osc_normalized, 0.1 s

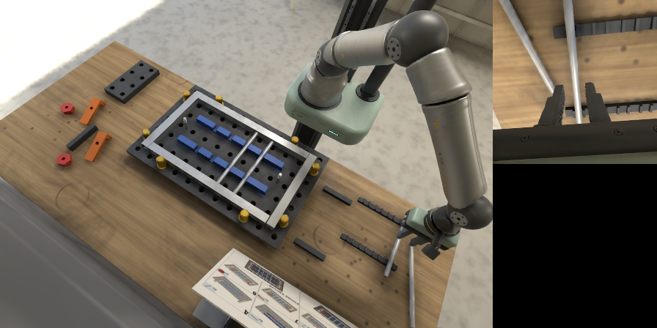R 409 429 67, 0 0 -100, -2 -100 0, 26. Base. Camera 838 110 807, -45 -21 -87, -52 85 7

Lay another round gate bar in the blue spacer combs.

[0.005, -0.002, -0.054, 0.000, 0.000, 0.000, 0.52, 0.000, 0.000, 0.000]
